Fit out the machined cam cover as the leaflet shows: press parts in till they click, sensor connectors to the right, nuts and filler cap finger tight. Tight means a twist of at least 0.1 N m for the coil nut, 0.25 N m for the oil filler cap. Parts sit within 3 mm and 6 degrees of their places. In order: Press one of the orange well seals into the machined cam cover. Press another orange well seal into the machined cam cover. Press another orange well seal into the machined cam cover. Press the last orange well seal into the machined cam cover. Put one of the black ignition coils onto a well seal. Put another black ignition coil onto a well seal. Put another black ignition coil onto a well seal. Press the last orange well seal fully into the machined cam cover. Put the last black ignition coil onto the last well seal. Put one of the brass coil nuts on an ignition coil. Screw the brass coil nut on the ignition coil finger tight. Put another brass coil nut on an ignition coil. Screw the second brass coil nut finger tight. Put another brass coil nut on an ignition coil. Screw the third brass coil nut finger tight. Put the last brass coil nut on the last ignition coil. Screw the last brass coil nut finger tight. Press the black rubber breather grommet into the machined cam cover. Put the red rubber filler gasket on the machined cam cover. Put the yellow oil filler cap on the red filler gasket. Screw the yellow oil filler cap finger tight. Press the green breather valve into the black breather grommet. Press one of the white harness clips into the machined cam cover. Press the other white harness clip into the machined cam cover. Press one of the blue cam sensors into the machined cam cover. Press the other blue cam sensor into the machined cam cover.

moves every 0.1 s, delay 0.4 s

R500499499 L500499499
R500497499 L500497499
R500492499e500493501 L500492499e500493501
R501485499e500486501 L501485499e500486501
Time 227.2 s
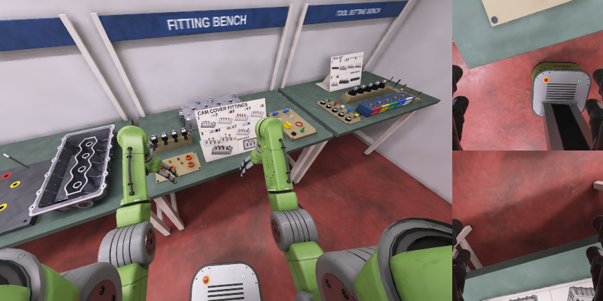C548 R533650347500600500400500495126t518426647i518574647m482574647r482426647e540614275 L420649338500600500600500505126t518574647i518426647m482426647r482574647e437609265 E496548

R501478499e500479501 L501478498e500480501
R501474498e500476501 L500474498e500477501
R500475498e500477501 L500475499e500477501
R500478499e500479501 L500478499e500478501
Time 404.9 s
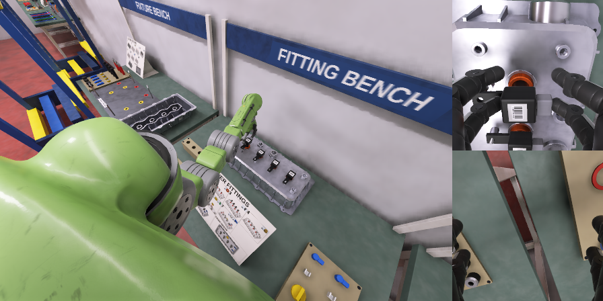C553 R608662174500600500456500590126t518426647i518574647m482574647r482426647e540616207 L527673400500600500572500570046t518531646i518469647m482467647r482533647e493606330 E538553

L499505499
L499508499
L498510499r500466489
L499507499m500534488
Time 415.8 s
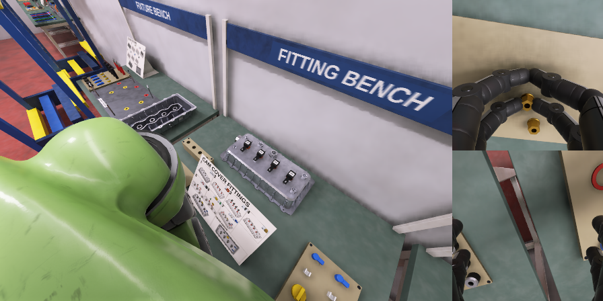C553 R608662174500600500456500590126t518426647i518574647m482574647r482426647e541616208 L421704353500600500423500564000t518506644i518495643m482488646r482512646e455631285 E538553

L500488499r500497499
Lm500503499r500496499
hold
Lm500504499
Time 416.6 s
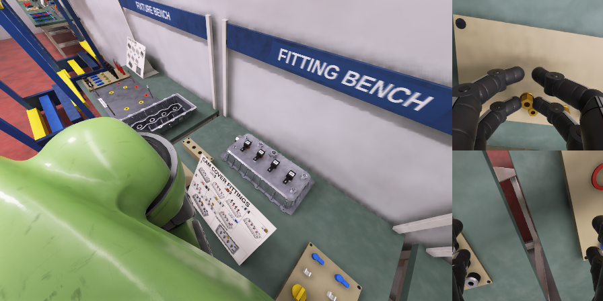C553 R608662175500600500456500590126t518426647i518574647m482574647r482426647e541616208 L421696353500600500423500563006t518511647i518489647m482487648r482513648e456629285 E538553

L536485524m500505498
L540483526
L541483527500501499500
L541484526m500506498r500494498
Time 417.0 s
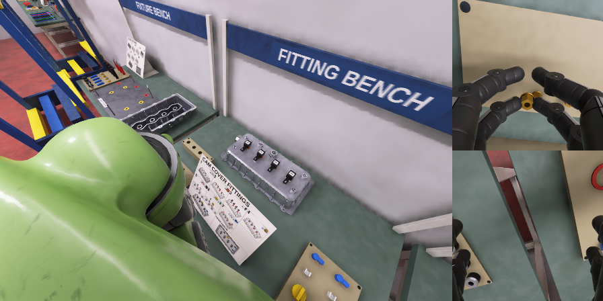C553 R608662175500600500456500590126t518426647i518574647m482574647r482426647e541616208 L426694357500600500423500564006t518511647i518489647m482487647r482513647e456628286 E538553

L543485525500501499500
L545487522
L546488518501501499500
L548489513501502499500r500493498
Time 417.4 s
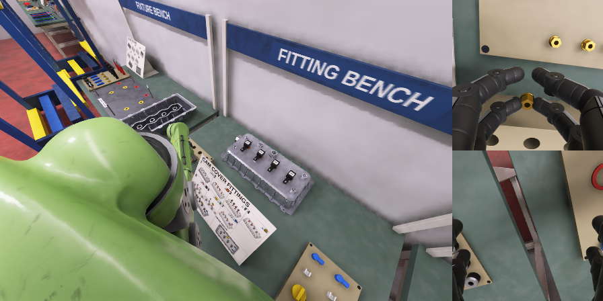C553 R608662174500600500456500590126t518426647i518574647m482574647r482426647e541616208 L444686368499600500424500565006t518511647i518489647m482487647r482513647e458624292 E538553

L550489508m500507497
L550490501500501500500r500493497
L550492495
L549494489500501499500
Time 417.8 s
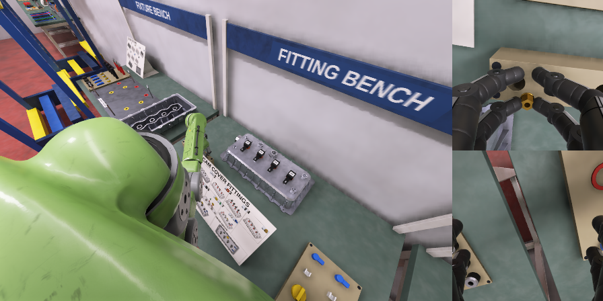C553 R608662174500600500456500590126t518426647i518574647m482574647r482426647e541616207 L465681377500600500425500566006t518511647i518489647m482487647r482513647e463621299 E538553

L548495485r500493497
L547497480500501499500m500508497
L546497476500502499500r500492497
L545496474
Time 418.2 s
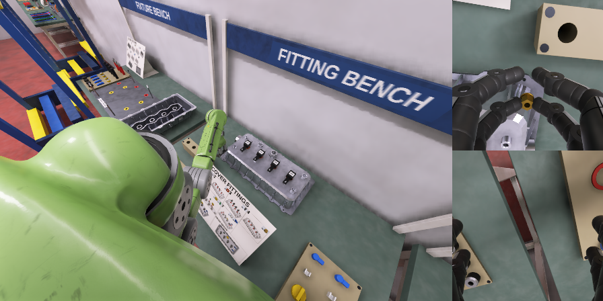C553 R608662174500600500456500590126t518426647i518574647m482574647r482426647e541616207 L487678377499600500426499567006t518511647i518489647m482487647r482512647e470618302 E538553

L544496473500501499500
L543497473
L543497472499501499500
L543497472499502499500m500509497
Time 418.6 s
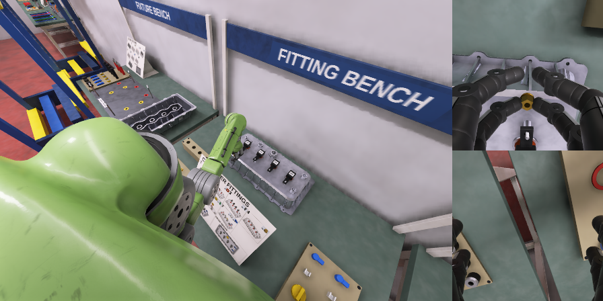C553 R608662174500600500456500590126t518426647i518574647m482574647r482426647e540616207 L508676368499600500427499569006t518511647i518489647m482488647r482512647e475616298 E538553

L543497473r500491497
L543497473
L543496472500501499500
L543496472500502499500
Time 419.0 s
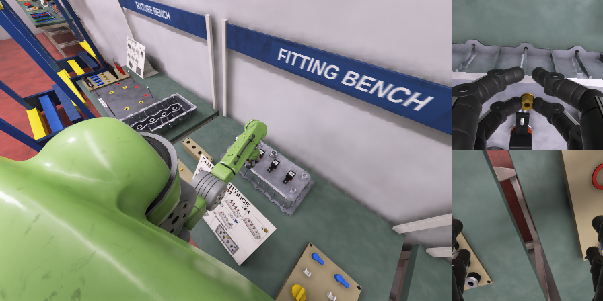C553 R608662175500600500456500590126t518426647i518574647m482574647r482426647e540616208 L528675355499600500428499570006t518511647i518489647m482488647r482512647e480615294 E538553

L543496473
L542497473
L539497475499501499500m500510497
L531497480r500490497
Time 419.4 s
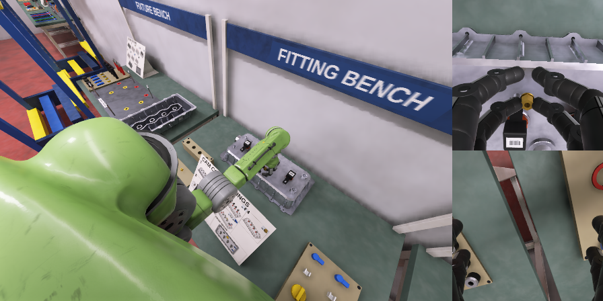C553 R608662174500600500456500590126t518426647i518574647m482574647r482426647e540616208 L547674343500600501430499571006t518511647i518489647m482488647r482512647e488613292 E538553

L521498486500501500500
L510499493
Lm500510496r500490496
hold
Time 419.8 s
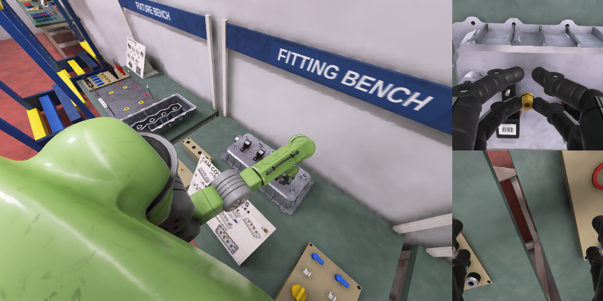C553 R608662174500600500456500590126t518426647i518574647m482574647r482426647e540616208 L565673331499600500431500572006t518511647i518489647m482488647r482512647e498610292 E538553

L498499500
L498499500500500499500r500490496
hold
L499502500m500511495r500489495
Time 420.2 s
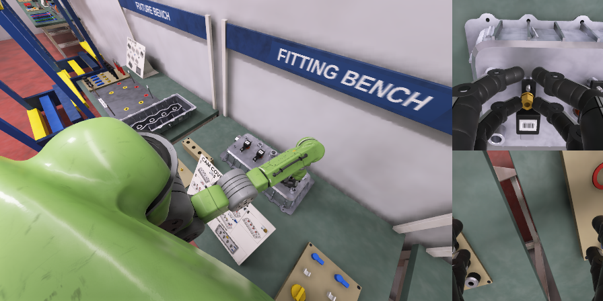C553 R608662174500600500456500590126t518426647i518574647m482574647r482426647e540616208 L569672329499600500431499572006t518511647i518489647m482488647r482512647e502609291 E538553

L499507500
L499510500
L499510501
L499509500
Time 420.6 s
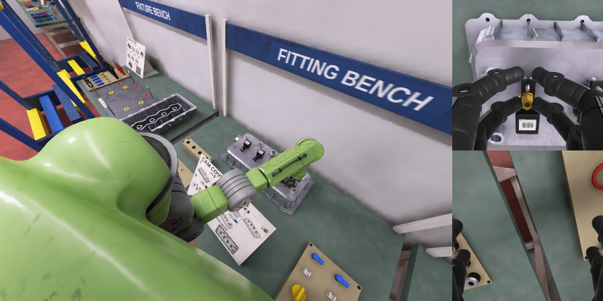C553 R608662174500600500456500590126t518426647i518574647m482574647r482426647e540616208 L569672329500600500431500572006t518511647i518489647m482488647r482512647e502609291 E538553

L498507500
L499504500m500511495
hold
hold
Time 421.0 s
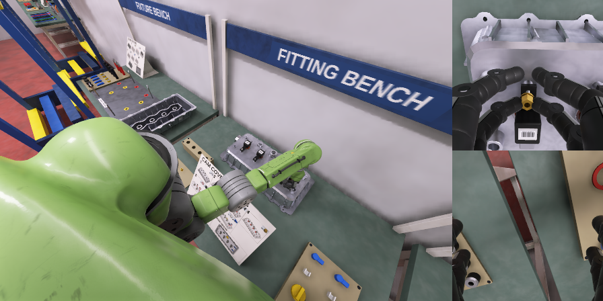C553 R608662174500600500456500590126t518426647i518574647m482574647r482426647e540616208 L569677329500600500431500572006t518511647i518489647m482488647r482512647e502610292 E538553

L499500500r500488495
hold
L498500501500512500500
L496499504500533500500
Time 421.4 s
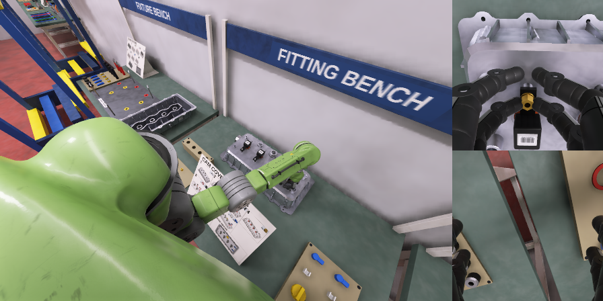C553 R608662175500600500456500590126t518426647i518574647m482574647r482426647e540616208 L570678329500600500431500572006t518511647i518489647m482488646r482512647e502611292 E538553

L496498506500546500500t500495500i500505500m500503499r500497499
L497499507500551500500m500501500r500499500
L498499507502551499500t500495500i500505500m500501500r500499500
L499500506505551497500t500498499i500503498m500504498r500496498
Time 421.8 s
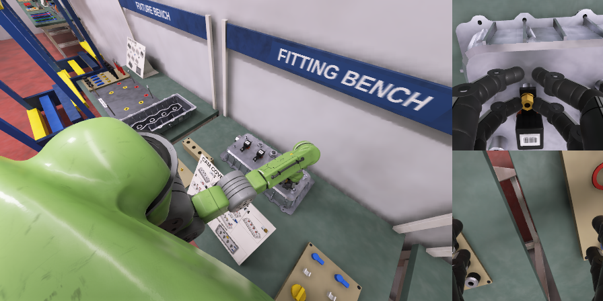C553 R608662175500600500456500590126t518426647i518574647m482574647r482426647e540616208 L569678330500600500442500582006t518511647i518489647m482488646r482512647e502612292 E538553

L499500506507552497500t500491495i500514493m500516493r500484493
L500500506508552497500t500483490i500525484m500528485r500472485
L500500505507539498500t500486492i500522488m500525488r500476488
L498499503504518499500t500496497i500509495m500513494r500488494
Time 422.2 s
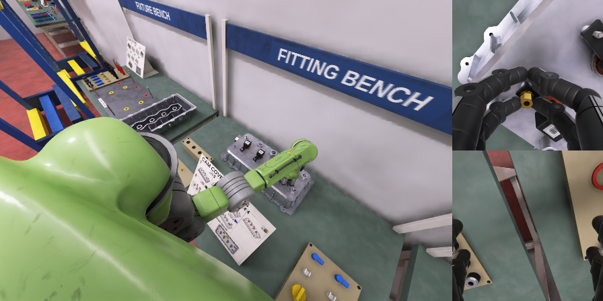C553 R608662174500600500456500590126t518426647i518574647m482574647r482426647e540616207 L568678333502600502515498599000t518507647i518493647m482486647r482513647e501615292 E538553

Lt500507500i500494500m500500499r500501499
Lt500511502i500489502m500495501r500505501
Lt500509502m500495501r500505501
Lt500505501m500496501r500505501
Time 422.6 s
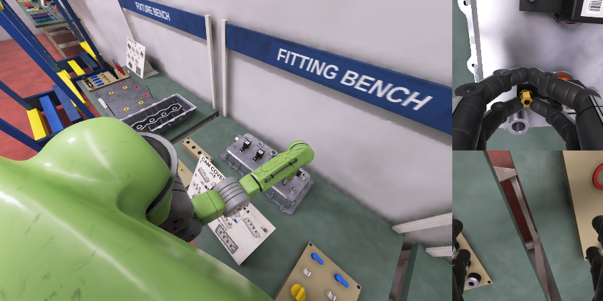C553 R608662175500600500456500590126t518426647i518574647m482574647r482426647e540616208 L570678335509599508571488569000t518505645i518495645m482489646r482510646e498620291 E538553

Li500497500
L499500500500500500500m500499500r500504500
L498500498499487498500m500501500
L496500495497463496500m500501500
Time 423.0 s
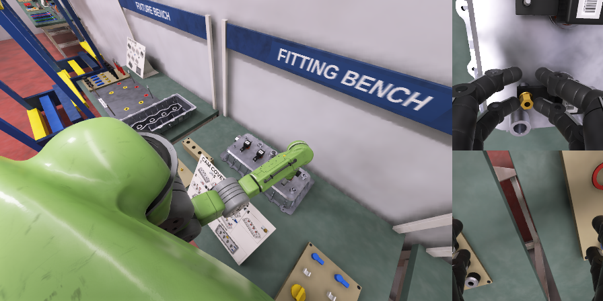C553 R608662175500600500456500590126t518426647i518574647m482574647r482426647e540616208 L569678335509599509572488568014t518515647i518485647m482484647r482514646e497621290 E538553

L495501493496447494500r500504501
L496501492495442494500
L498500490494442494500r500501501
L501500490494442494500r500498500
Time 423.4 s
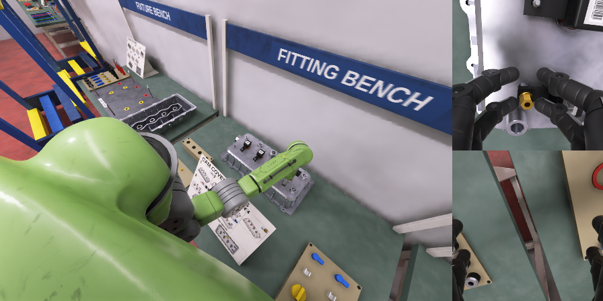C553 R608662175500600500456500590126t518426647i518574647m482574647r482426647e540616208 L569678335510599509560487579016t518516647i518484646m482483647r482516646e497621290 E538553

L502500492494442495500
L504499493494442494500
L506499494494442494500
L507499495494442494500r500499500
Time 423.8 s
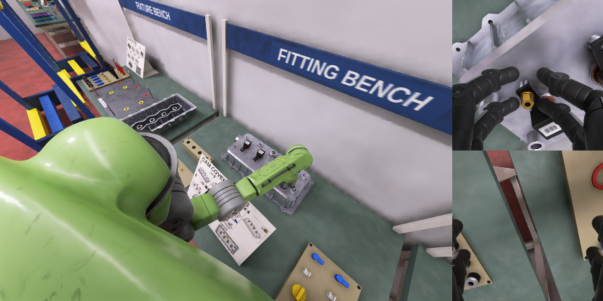C553 R608662174500600500456500590126t518426647i518574647m482574647r482426647e540616208 L568679331510599510477493597016t518516647i518484646m482484647r482519647e494619287 E538553

L507498497494442494500
L507499499494442494500
L508498501494442494500
L507498503494442494500
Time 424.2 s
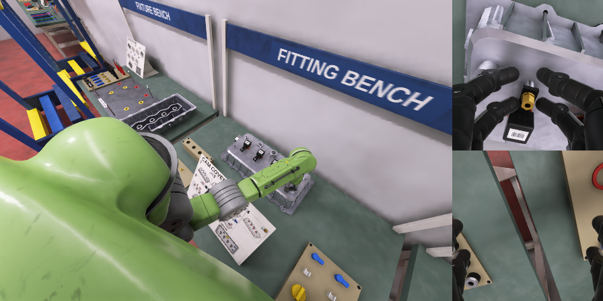C553 R608662175500600500456500590126t518426647i518574647m482574647r482426647e540616208 L571679328510599510410505543016t518516647i518484646m482484647r482517647e495616287 E538553

L505498503496455495500t500495500i500505500m500505500r500495500
L501499502498479497500m500505500
Lt500495500i500505500m500505500r500494500
L498499500500500500500t500495500i500505500m500500499r500500499
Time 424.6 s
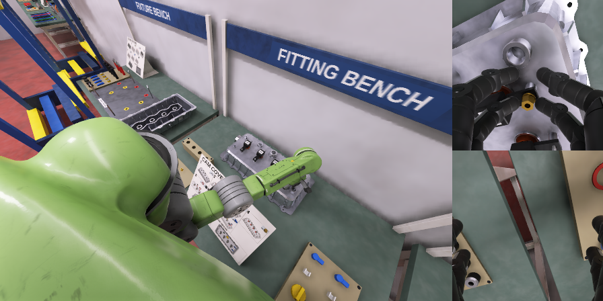C553 R608662174500600500456500590126t518426647i518574647m482574647r482426647e540616208 L575678328509599509411513456016t518516647i518484646m482484647r482516647e499612288 E538553

Lt500495500i500505500m500500499r500500499
Lt500495500i500505500
Lt500496500i500505500
Lt500497499i500505498m500506498r500493498
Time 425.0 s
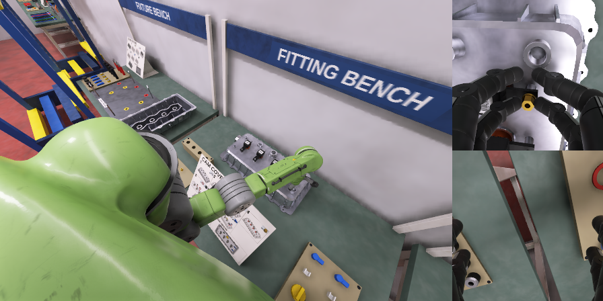C553 R608662174500600500456500590126t518426647i518574647m482574647r482426647e540616208 L576678329510599509428514432006t518511647i518488647m482487647r482515648e500610289 E538553

L497500498501513501500t500490494i500516491m500517492r500482492
L494500497504537503500t500482489i500527483m500529485r500470485
L491500497506553505500t500477485i500532477m500535479r500465479
L490500498506557506500
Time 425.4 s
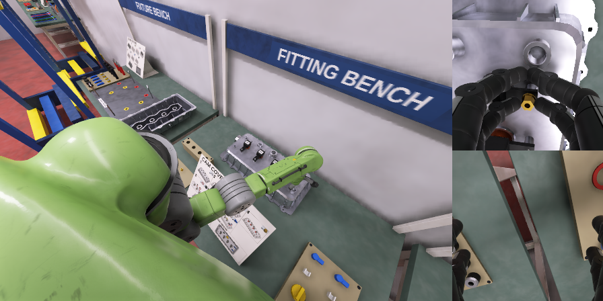C553 R608662174500600500456500590126t518426647i518574647m482574647r482426647e540616208 L575678329510599509428513432000t518506647i518492647m482486647r482515647e500610289 E538553

L490500499506558506500
L490500501506559506500i500531479
L491499503505558506500
L492499505505558506500
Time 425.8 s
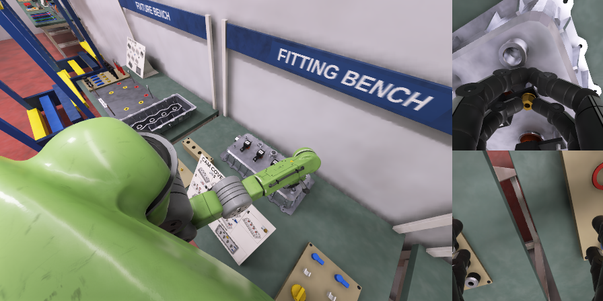C553 R608662174500600500456500590126t518426647i518574647m482574647r482426647e540616208 L573679328510599510402511484000t518504645i518495645m482489646r482512646e498612287 E538553

L493499507506558505500
L495499508506558505500
L497498508506558506500
L498498509507558506500
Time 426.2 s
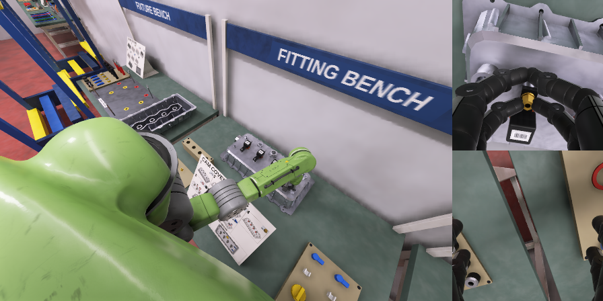C553 R608662174500600500456500590126t518426647i518574647m482574647r482426647e540616208 L569679329510599509426501567000t518504645i518495645m482489645r482512646e495616287 E538553

L501498509507558505500
L503498508506558505500
L503498506505545504500t500481488i500528481m500530483r500469482
L501499503503521502500t500493495i500514492m500517493r500482492
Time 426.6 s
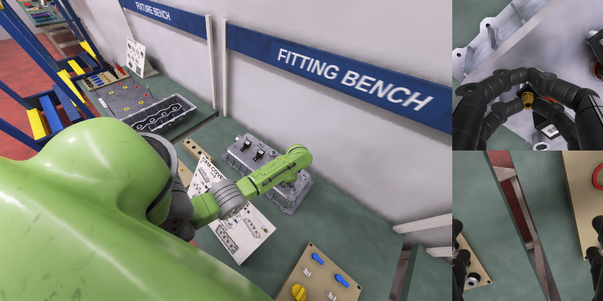C553 R608662175500600500456500590126t518426647i518574647m482574647r482426647e540616208 L568679332510599509506490599000t518504645i518495645m482489645r482512646e495618288 E538553

Lt500507500i500496500m500501500r500498499
Lt500511501i500489501m500495501r500504500
Li500489502m500495501r500505500
Lm500495501
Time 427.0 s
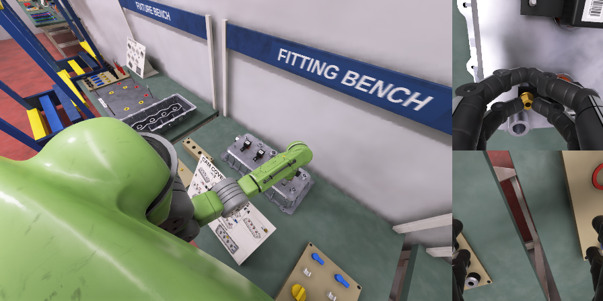C553 R608662175500600500456500590126t518426647i518574647m482574647r482426647e540616208 L569678335510599509571487569000t518504645i518495645m482489645r482512646e497620290 E538553

L498500500500500500500m500498501
Lr500503501
L498500498499487498500m500501500
L496500495497463496500
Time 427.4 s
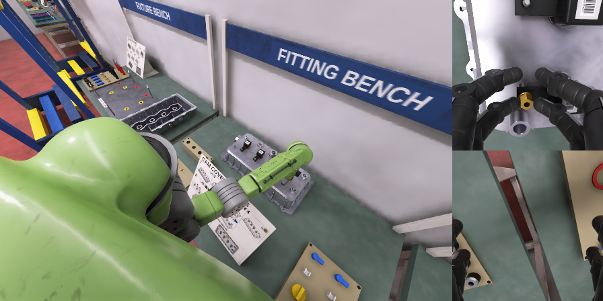C553 R608662175500600500456500590126t518426647i518574647m482574647r482426647e540616208 L569678335510599510572486568013t518515646i518486646m482484646r482515646e497620290 E538553

L495501492495447495500r500503502
L496501491494443494500
L498500491494442494500r500500501
L501500491494442494500r500498499
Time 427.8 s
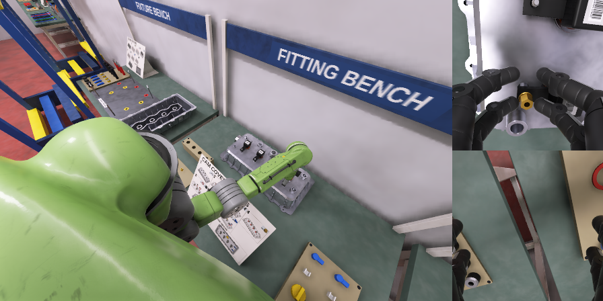C553 R608662174500600500456500590126t518426647i518574647m482574647r482426647e540616208 L569678335510599510560486579016t518516646i518484647m482483647r482515646e496620290 E538553

L503500491493442494500
L504499493494442494500
L505499494494442494500
L506499495494442494500
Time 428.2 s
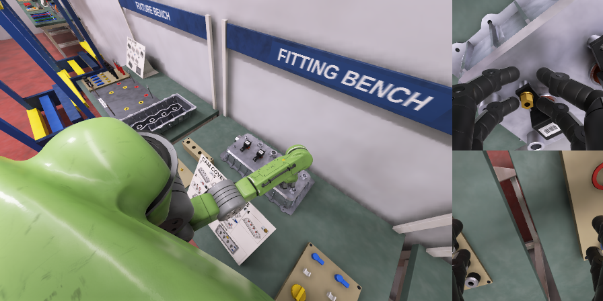C553 R608662174500600500456500590126t518426647i518574647m482574647r482426647e540616208 L568679331510599510477492597016t518516646i518484647m482483647r482518648e494618287 E538553

L508498497494442494500
L508499499494442494500
L508498502494442494500
L507498503494442494500
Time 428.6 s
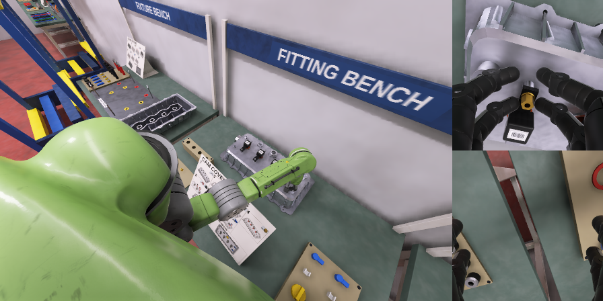C553 R608662175500600500456500590126t518426647i518574647m482574647r482426647e540616208 L570679328510599510410505543016t518516646i518484647m482483647r482516646e495615287 E538553

L504498503496455495500t500496500i500505500m500505500r500495500
L501499502498479497500m500505500
L499500500499495499500t500496500i500505500m500505500r500495500
Lt500496501i500505500m500501500r500500499
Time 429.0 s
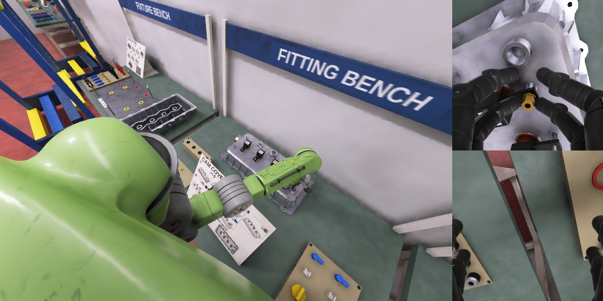C553 R608662174500600500456500590126t518426647i518574647m482574647r482426647e540616208 L575678328509599510411513457016t518516646i518484647m482485647r482516647e499611288 E538553

Lt500496501i500505500
Lt500495500i500506500
Lt500498499i500502499m500503499r500499500
Lt500494496i500509495m500513495r500490496
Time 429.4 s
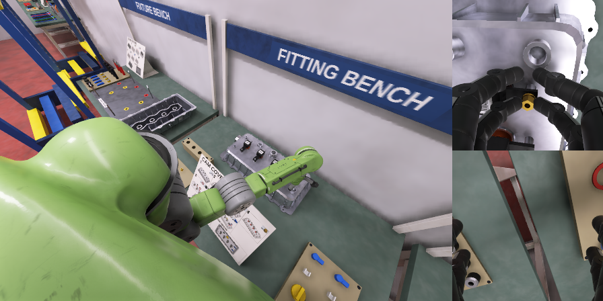C553 R608662174500600500456500590126t518426647i518574647m482574647r482426647e540616208 L576678329510599509428514432007t518512646i518489647m482487647r482514647e500609289 E538553

L497499499502513501500t500486492i500520488m500525488r500478490
L494500497504537504500t500478487i500530480m500535479r500467481
L491500496505553505500t500478487i500531479m500536477r500466480
L489500498506557505500r500466480
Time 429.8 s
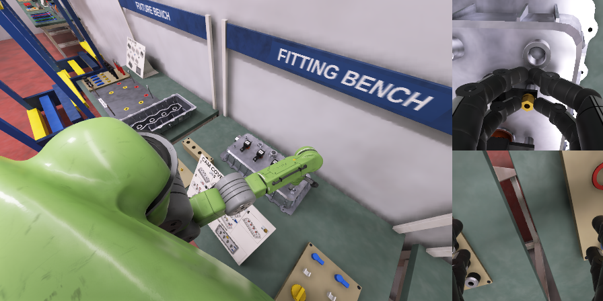C553 R608662174500600500456500590126t518426647i518574647m482574647r482426647e540616208 L575678329510599509428514432000t518508647i518493647m482487647r482514646e500609288 E538553

L489500500506558506500
L490499502506559506500
L491499504506558506500
L492499506506558506500
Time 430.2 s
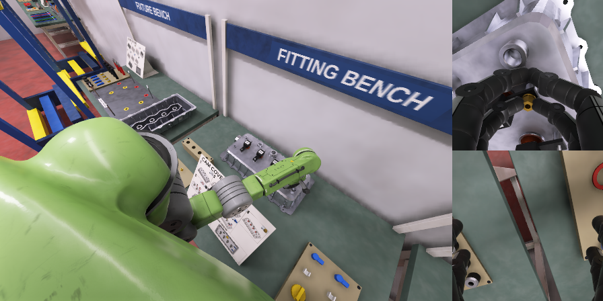C553 R608662174500600500456500590126t518426647i518574647m482574647r482426647e540616208 L573679327510599509402512484000t518505645i518495645m482490647r482512645e498611287 E538553

L493498508506558506500
L495498509506558506500
L497498509506558506500
L499498510506558505500m500534478
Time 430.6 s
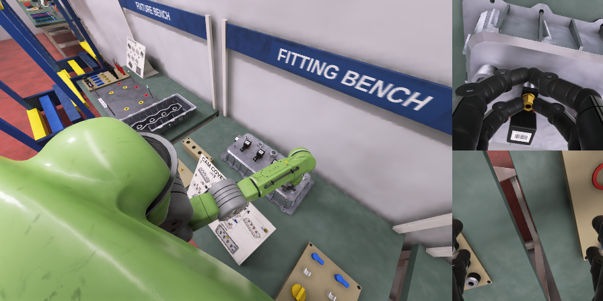C553 R608662175500600500456500590126t518426647i518574647m482574647r482426647e540616208 L569679328510599510426501567000t518505645i518495645m482490646r482512646e495615287 E538553

L502498510506558505500
L504497509507558505500
L504498507506545504500
L503498503503521501500r500465479
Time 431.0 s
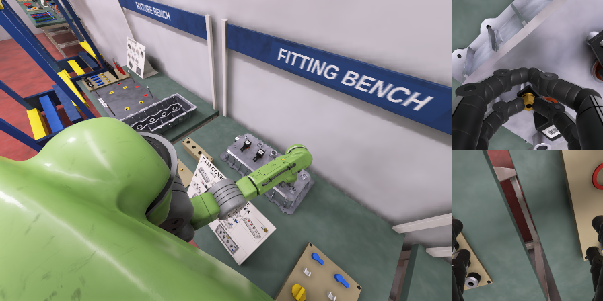C553 R608662175500600500456500590126t518426647i518574647m482574647r482426647e540616208 L568679332510599509506490599000t518505645i518495645m482490646r482513646e495617288 E538553

hold
hold
Lm500533479r500466479
Lt500486492i500522487m500525486r500473486
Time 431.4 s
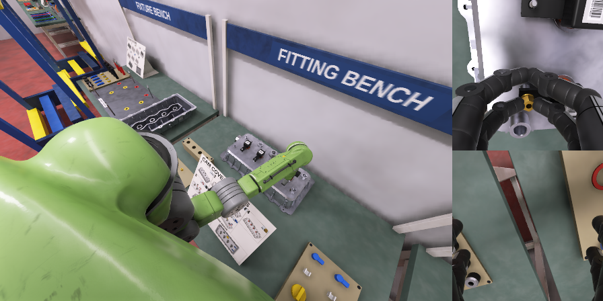C553 R608662175500600500456500590126t518426647i518574647m482574647r482426647e541616208 L569679335509599509572487568000t518505645i518495645m482490646r482513646e497619290 E538553

Lt500500498i500504497m500508496r500489495
Lt500510501i500490501m500495500r500502500
Lt500510502i500488502m500494501r500504501
Lm500495501r500504500
L499500499500500500500i500495501m500496501
Lt500501500m500499500
